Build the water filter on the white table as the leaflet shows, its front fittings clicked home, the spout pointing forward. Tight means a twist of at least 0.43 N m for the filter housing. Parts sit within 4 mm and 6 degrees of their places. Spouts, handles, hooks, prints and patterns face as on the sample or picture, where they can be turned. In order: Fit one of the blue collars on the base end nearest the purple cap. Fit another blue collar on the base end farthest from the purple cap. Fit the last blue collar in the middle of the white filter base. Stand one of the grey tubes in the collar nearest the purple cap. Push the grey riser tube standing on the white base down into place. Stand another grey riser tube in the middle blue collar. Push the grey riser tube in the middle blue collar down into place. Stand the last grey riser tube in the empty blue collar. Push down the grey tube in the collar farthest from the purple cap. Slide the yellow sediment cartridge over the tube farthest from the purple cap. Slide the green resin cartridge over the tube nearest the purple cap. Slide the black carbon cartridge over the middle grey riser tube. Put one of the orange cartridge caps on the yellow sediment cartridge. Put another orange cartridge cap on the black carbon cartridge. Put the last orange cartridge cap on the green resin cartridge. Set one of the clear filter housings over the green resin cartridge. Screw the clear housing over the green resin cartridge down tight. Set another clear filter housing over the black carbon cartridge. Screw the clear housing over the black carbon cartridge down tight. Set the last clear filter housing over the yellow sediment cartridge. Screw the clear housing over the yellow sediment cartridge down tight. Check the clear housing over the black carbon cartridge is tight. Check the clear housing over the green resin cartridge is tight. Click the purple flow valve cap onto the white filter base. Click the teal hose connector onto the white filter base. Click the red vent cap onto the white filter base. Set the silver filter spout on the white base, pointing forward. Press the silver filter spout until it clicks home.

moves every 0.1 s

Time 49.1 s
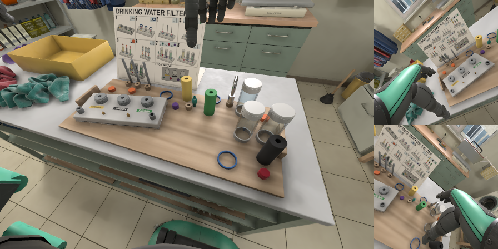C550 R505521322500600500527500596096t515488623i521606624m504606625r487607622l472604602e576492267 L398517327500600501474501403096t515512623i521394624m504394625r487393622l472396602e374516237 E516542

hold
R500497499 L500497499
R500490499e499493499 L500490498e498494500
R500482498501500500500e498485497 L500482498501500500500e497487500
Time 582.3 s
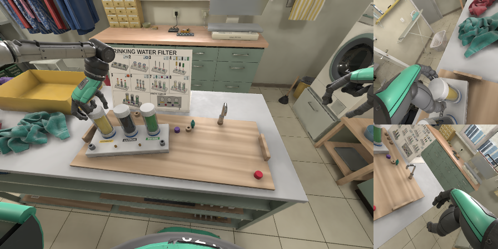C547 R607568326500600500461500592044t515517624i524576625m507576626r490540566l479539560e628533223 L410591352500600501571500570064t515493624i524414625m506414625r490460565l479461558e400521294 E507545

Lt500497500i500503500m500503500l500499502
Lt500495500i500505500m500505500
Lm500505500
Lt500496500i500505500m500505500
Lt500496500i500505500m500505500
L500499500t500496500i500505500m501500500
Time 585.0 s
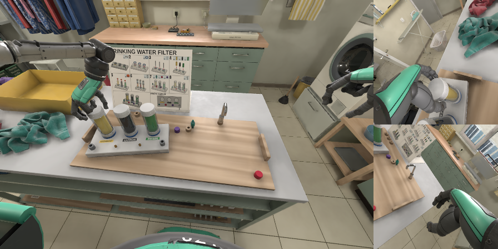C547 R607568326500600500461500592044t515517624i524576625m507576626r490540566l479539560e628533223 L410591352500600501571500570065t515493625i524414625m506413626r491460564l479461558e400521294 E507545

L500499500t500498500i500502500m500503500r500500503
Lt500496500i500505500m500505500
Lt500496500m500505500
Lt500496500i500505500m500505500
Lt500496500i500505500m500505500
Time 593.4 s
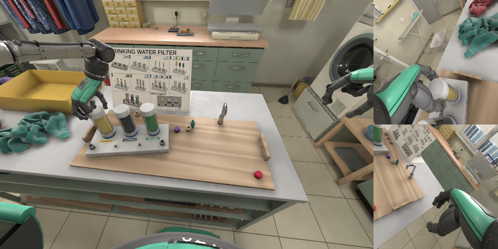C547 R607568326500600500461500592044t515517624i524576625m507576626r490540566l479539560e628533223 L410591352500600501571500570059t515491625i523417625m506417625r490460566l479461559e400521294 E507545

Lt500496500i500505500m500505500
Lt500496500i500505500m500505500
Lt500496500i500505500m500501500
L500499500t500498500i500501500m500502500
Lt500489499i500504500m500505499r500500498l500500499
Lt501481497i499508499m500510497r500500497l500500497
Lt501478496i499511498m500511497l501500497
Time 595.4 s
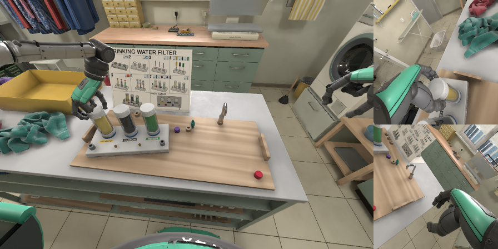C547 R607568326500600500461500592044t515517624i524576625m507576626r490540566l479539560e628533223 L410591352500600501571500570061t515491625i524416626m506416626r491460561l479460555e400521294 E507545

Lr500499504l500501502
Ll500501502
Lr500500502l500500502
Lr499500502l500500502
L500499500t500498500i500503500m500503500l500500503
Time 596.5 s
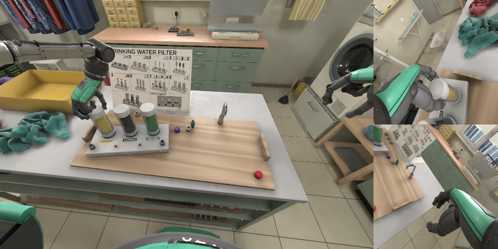C547 R607568326500600500461500592044t515517624i524576625m507576626r490540566l479539560e628533223 L410591352500600501571500570053t515488625i524420626m506419626r490460566l479461560e400521294 E507545

Lt501489499i499505500m500506499r500500498l500499498
Lt501480497i499509499m500510497r500500497l501500497
Lt501478496i499510498m500511497l501499497
Lt501477496i499513498m500513497r500500497l501499497
Lr500500497
Ll500500498
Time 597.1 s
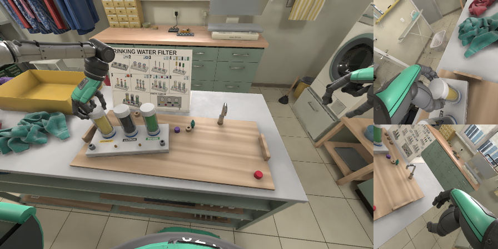C547 R607568326500600500461500592044t515517624i524576625m507576626r490540566l479539560e628533223 L410591352500600501571500570050t515486624i524421625m506421625r490459562l479460555e400521294 E507545

Lr500500497l500500498
hold
Lt501483498i499509499m500509498
Lt500494500i500503500m500503500r500500501
Lt500501500i500499500m500499500l500500501
Lt500501500i500499500m500499500
Lt500502500i500498500m500498500
Lt500502500i500498500m500498500
Lt500505500i500494500m500495500r500500501l501500501
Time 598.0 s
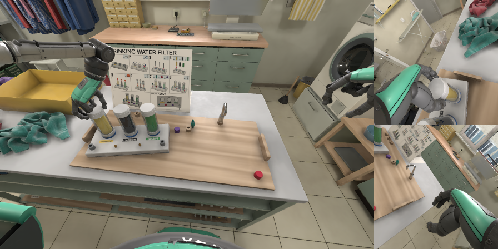C547 R607568326500600500461500592044t515517624i524576625m507576626r490540566l479539560e628533223 L410591352500600501571500570056t515489625i525419626m506418626r490460561l478460554e400521294 E507545

Li499495500r500500502l501501502
Lt500503500l501501503
Lr500500502
Lr500500502l500500502
Lr500500502l500500502
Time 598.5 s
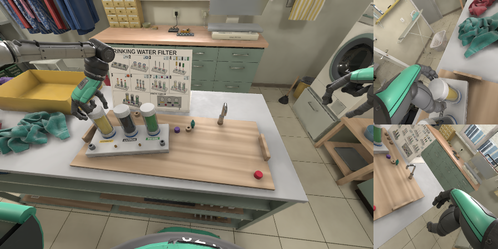C547 R607568326500600500461500592044t515517624i524576625m507576626r490540566l479539560e628533223 L410591352500600501571500570064t515493625i524414626m506414626r490460564l479461558e400521294 E507545

Lt500498500i500502500m500503500r500500503l500500502
Lt500496500i500504500m500505500r500500502
Lt500496500i500504500m500505500
Lt500496500i500505500m500505500
Lt500496500i500505500m500505500
Lt500496500i500505500m500501500
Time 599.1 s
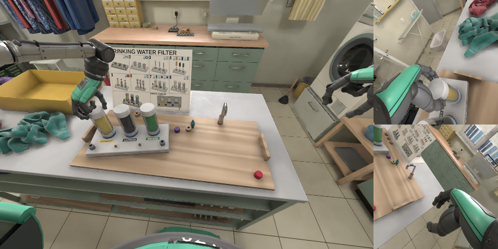C547 R607568326500600500461500592044t515517624i524576625m507576626r490540566l479539560e628533223 L410591352500600501571500570054t515488625i524420626m506420626r490460566l479461559e400521294 E507545

Lt500500499i500501500m500501500
Lt500492499i500503499m500505498r500500499l500500499
Lt501484498i499507499m500509498r500500497l501500497
Lt501478497i499511499m500512497
Li499510499r500500497
Lt501478496i499512498m500513497r500500497l501500498
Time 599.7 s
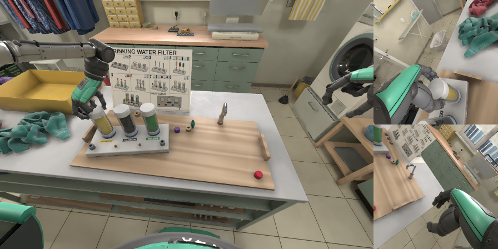C547 R607568326500600500461500592044t515517624i524576625m507576626r490540566l479539560e628533223 L410591352500600501571500570050t515486624i524421625m506421625r490460562l479461556e400521294 E507545

Ll501500498
Lr500500497l500500498
Lr500500497l500500498
Lt501483498i499508499m500509498r500500498
Lt500494500i500503500m500503500r500500501l501500500
Lt500501500i500499500m500499500l500500501
Lt500501500i500499500m500499500
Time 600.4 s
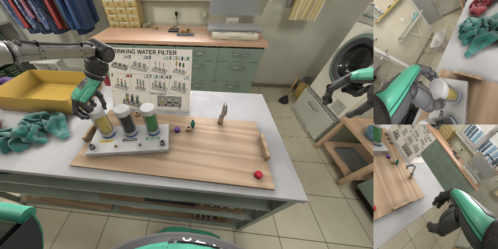C547 R607568326500600500461500592044t515517624i524576625m507576626r490540566l479539560e628533223 L410591352500600501571499570054t515488624i524420625m506419626r490460561l479461554e400521294 E507545

Lt500502500i500498500m500498500l500500501
Lt500502500i500498500m500498500
Lt500505500i500494500m500495500r500500501l501500501
L500500499t500504500r500500502l500500502
hold
Li499499500r500500502l500500502
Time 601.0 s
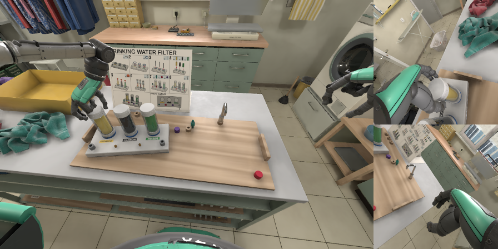C547 R607568326500600500461500592044t515517624i524576625m507576626r490540566l479539560e628533223 L410591352500600501571500570064t515493624i524414625m506414626r491460563l479461557e400521294 E507545

Lr500500502l500500502
hold
Lt500497500i500503500m501503500r499500503l500500502
Lt500495500i500505500m501505500
Lt500495500i500505500m500505500
Lt500495500i500505500m500505500
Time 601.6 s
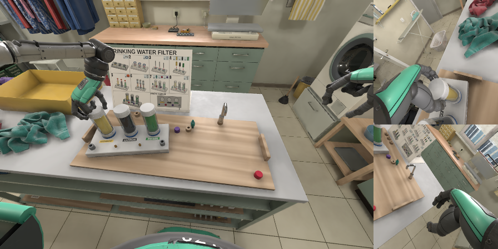C547 R607568326500600500461500592044t515517624i524576625m507576626r490540566l479539560e628533223 L410591352500600501571500570056t515489624i524418625m507418626r490460566l478461559e400521294 E507545

Lt500496500i500505500m500505500
Lt500501500i500505500m500505500
Lt500496500i500502500m500502499
Lt501487499i500505500m500505499r500499498l501500498
Lt501478497i499508499m500509498r500500497
Lt501477496i499510498m500510497l501499497
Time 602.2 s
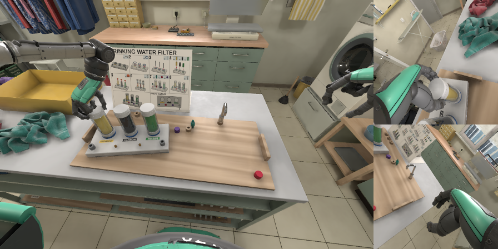C547 R607568326500600500461500592044t515517624i524576625m507576626r490540566l479539560e628533223 L410591352500600501571500570051t515486624i524421626m506421626r490460564l479461558e400521294 E507545

Lt501477496i499512498m500512497r500500497
L500499500m500513497r500500497l501500498
Ll500500498
Lr500500497l500500498
hold
Lt501483498i499509499m500509498l500500499
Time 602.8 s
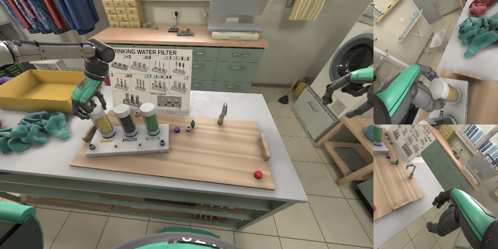C547 R607568326500600500461500592044t515517624i524576625m507576626r490540566l479539560e628533223 L410591352500600501571500570051t515486624i524421625m506421625r490460560l478460554e400521294 E507545

Lt500494500i500503500m500503500r500500501
L500500500t500501500i500499500m500499500l500500501
Lt500501500i500499500m500499500
Lt500502500i500498500m500498500
Lt500502500i500498500m500498500
Lt500505500i500494500m500494500r500500501l501500501
Lt500504500i500495500r500500502l501501502
Lm500497500l501501503
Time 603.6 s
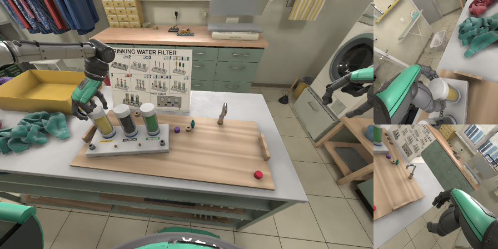C547 R607568326500600500461500592044t515517624i524576625m507576626r490540566l479539560e628533223 L410591352500600501571500570063t515492625i524415625m506414626r490460562l479460556e400521294 E507545

Li499499500r500500502
Lr500500502l500500502
L500499500r500500502
Lt500498500i500503500m500503500r500500502l500500502
Lt500496500i500505500m500505500
Lt500496500i500505500m500505500
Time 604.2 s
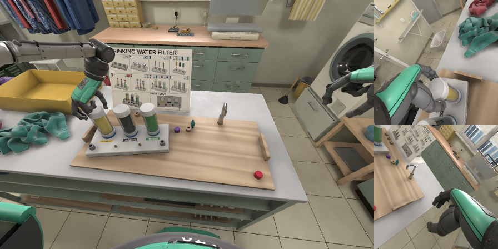C547 R607568326500600500461500592044t515517624i524576625m507576626r490540566l479539560e628533223 L410591352500600501571500570061t515492625i524416625m506416626r490460566l479461559e400521294 E507545

Lt500496500i500505500m500505500
Lt500496500i500505500m500505500
Lt500496500i500505500m500501500
Lt500499500i500501500m500501500
Lt500491499i500503499m500505498r500499499l500500499
Lt501483498i499507499m500509498r500500497l501500497
Lt501478497i499511499m500512497
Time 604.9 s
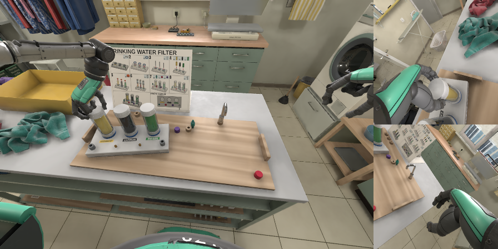C547 R607568326500600500461500592044t515517624i524576625m507576626r490540566l479539560e628533223 L410591352500600501571500570052t515487624i524420625m506420625r490460565l479461559e400521294 E507545

Lr500500497l501499497
Lt501478496i499512498m500513497r500500497l501499497
Li499512498r500500497
Lr500500497l500500498
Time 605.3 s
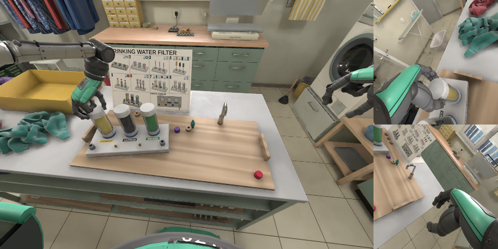C547 R607568326500600500461500592044t515517624i524576625m507576626r490540566l479539560e628533223 L410591352500600501571500570050t515486624i524421625m506421625r490460561l479460555e400521294 E507545

Lr500500497l500500498
Lt501483498i499509499m500509498
Lt500494500i500503500m500503500r500500501l501500500
Lt500501500i500499500m500499500l500500501
L500500500t500501500i500499500m500499500
Lt500502500i500498500m500498500l500500501
Lt500502500i500498500m500498500
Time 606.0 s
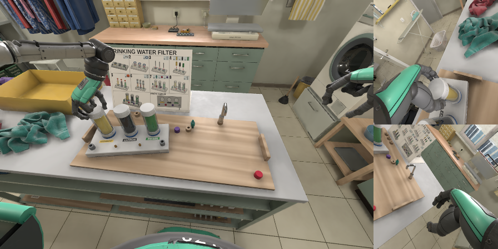C547 R607568326500600500461500592044t515517624i524576625m507576626r490540566l479539560e628533223 L410591352500600501571500570055t515489625i524419625m506418626r490460560l479460554e400521294 E507545

Lt500505500i500494500m500494500r500500501l501500501
Lt500504500m500495500r500500502l500500502
Li499497500m500497500l500501504
Lr500500502
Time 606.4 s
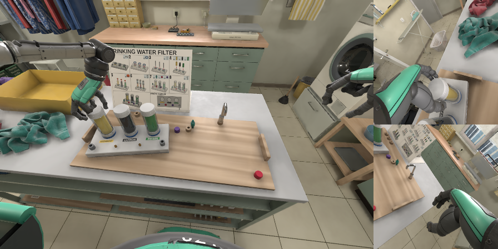C547 R607568326500600500461500592044t515517624i524576625m507576626r490540566l479539560e628533223 L410591352500600501571500570064t515493625i524414625m506414626r491460562l479461557e400521294 E507545

Lr500500502l500500502
Lr500500502l500500502
L500499500t500498500i500503500m500503500r499500503
Lt500496500i500505500m500505500
Lt500496500i500505500m500505500
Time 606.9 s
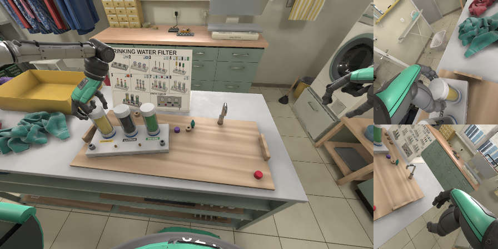C547 R607568326500600500461500592044t515517624i524576625m507576626r490540566l479539560e628533223 L410591352500600501571500570059t515491625i523417625m506417626r490460566l478461560e400521294 E507545

Lt500496500i500505500m500505500
Lt500496500i500505500m500505500
Lt500496500i500501500m500501500
Lt500499500m500501500
Lt500492499i500504499m500505498r500499499l501500499
Lt501483498i499509499m500509498r500500497l501500497
Lt501478497i499511499m500512497
Lr500500497
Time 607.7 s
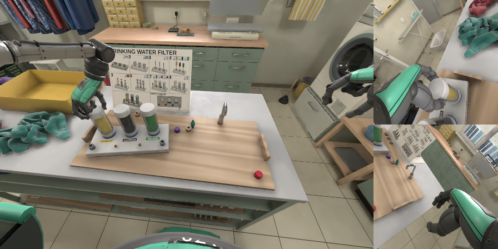C547 R607568326500600500461500592044t515517624i524576625m507576626r490540566l479539560e628533223 L410591352500600501571500570051t515487624i524421625m506421625r490460564l479461558e400521294 E507545

Lt501478496i499512498m500513497r500500497l501499497
hold
Lr500500497
Lr500499497l500500498
